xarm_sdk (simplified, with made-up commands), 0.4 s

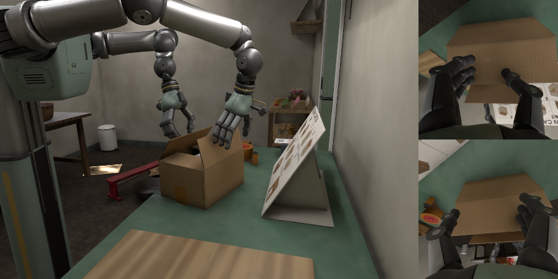R 649 -173 205, -17 19 -97, -70 -71 -2, 110, tips 0 -65 145, 23 63 147, 0 63 147, -23 63 147. L 480 -86 204, 21 -26 -94, 77 64 -1, 48, tips 0 34 145, 23 -31 146, 0 -32 146, -23 -35 148. Base. Camera 521 -1016 427, 5 96 -26, 100 -6 -3
right.set_servo_cartesian([649.1, -172.9, 205.3, -178.9, 14.4, -44.4])
right.set_gripper_position(740)
right.move_thumb(0.0, -64.9, 145.2)
right.move_index(23.0, 63.1, 147.0)
right.move_middle(0.0, 62.6, 147.1)
right.move_ring(-23.0, 63.3, 147.2)
left.set_servo_cartesian([480.0, -85.8, 204.1, -179.5, 19.5, 130.1])
left.set_gripper_position(324)
left.move_thumb(0.0, 34.1, 145.0)
left.move_index(23.0, -31.5, 146.2)
left.move_middle(0.0, -31.6, 146.4)
left.move_ring(-23.0, -34.5, 148.2)
base.move(0.0, 0.0, 0.0)

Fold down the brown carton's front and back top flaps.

right.set_servo_cartesian([639.2, -150.6, 203.6, -179.5, 17.3, -42.6])
right.set_gripper_position(741)
right.move_thumb(0.0, -64.7, 145.3)
right.move_middle(0.0, 62.9, 147.0)
right.move_ring(-23.0, 65.3, 146.9)
left.set_servo_cartesian([483.3, -93.0, 203.4, -180.0, 19.3, 137.0])
left.set_gripper_position(323)
left.move_thumb(0.0, 34.2, 145.1)
left.move_index(23.0, -31.7, 146.2)
left.move_middle(0.0, -31.4, 146.4)
left.move_ring(-23.0, -35.5, 148.2)
